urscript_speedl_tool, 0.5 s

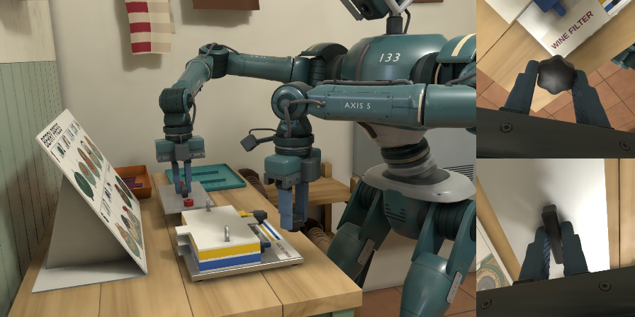R -145 311 1038, 1 100 -1, 97 -1 25, 14. L 87 291 755, -1 100 0, 65 0 76, 36. Base. Camera 381, -1 23 97, 100 4 0

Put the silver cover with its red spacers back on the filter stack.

speedl(in_tool([-0.147, 0.021, -0.103, 0.00, 0.00, 0.00]), a=5) # right
rq_move(254) # right
speedl(in_tool([-0.031, 0.001, -0.034, 0.00, 0.00, 0.00]), a=5) # left
rq_move(194) # left
set_base([0.000, 0.000, 0.000])
